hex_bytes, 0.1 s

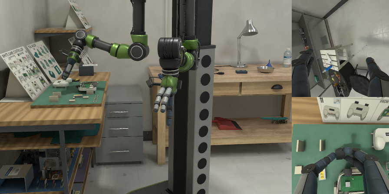R -461 347 1790, -45 89 4, -12 -10 99, 21, tips 0 -19 145, 12 19 146, -12 19 147. L 61 343 1043, -18 81 -56, 26 59 76, 126, tips 0 75 145, 12 -74 147, -12 -74 147. Base. Camera 474, 0 26 97, 100 1 0

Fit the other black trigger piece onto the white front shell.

7D68628097F07619A9F33800800800800800800800800800800800800800800800000800800800800800800800800800800800800
